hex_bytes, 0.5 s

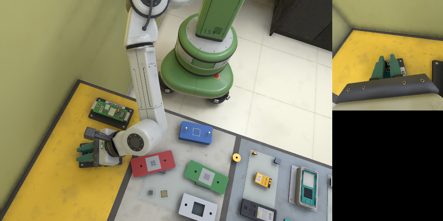R -173 679 135, -78 62 -8, -11 0 99, 17. Base. Camera 1591, 10 92 39, 99 -11 0

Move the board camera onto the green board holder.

7DA8028167EF81881AFF3800800800
